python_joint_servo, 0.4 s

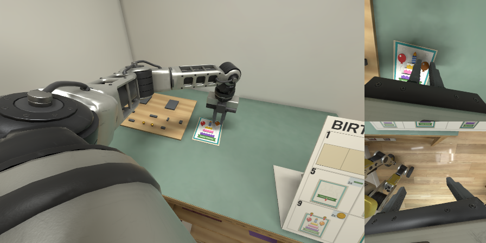R joints 130 71 -124 132 -78 85 11, 319 -271 1037, 0 0 -100, 71 -71 0, 100. L joints 64 47 -69 77 -107 87 58, 513 315 884, 0 0 -100, 52 -85 0, 20. Torso joints 446. Base. Head 49 44. Camera 94 62 1324, 47 55 -69, 75 -66 0
right.servo_j([2.277, 1.245, -2.165, 2.299, -1.360, 1.491, 0.194])
right.gripper.move(0.100)
left.servo_j([1.122, 0.821, -1.210, 1.336, -1.867, 1.526, 1.017])
left.gripper.move(0.020)
torso.move(0.446)
base.move(0.000, 0.000, 0.000)
head.move(0.855, 0.763)

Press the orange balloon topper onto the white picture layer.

right.servo_j([2.277, 1.246, -2.165, 2.298, -1.360, 1.491, 0.193])
left.servo_j([1.108, 0.816, -1.214, 1.323, -1.875, 1.503, 1.010])
left.gripper.move(0.012)
head.move(0.853, 0.762)
